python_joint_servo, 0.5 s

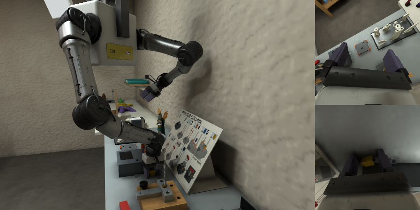R joints 28 19 -88 78 37 -62 -74, 298 -58 15, -6 5 -100, -58 -82 0, 54. L joints 78 -14 144 141 -90 -59 65, 57 278 322, -65 -40 -64, -20 91 -37, 94. Torso joints 700. Camera 725 -807 505, -46 87 -18, 88 47 0
right.servo_j([0.483, 0.333, -1.540, 1.359, 0.642, -1.087, -1.297])
right.gripper.move(0.054)
left.servo_j([1.369, -0.248, 2.521, 2.454, -1.574, -1.037, 1.139])
left.gripper.move(0.094)
torso.move(0.700)

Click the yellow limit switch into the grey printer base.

right.gripper.move(0.010)
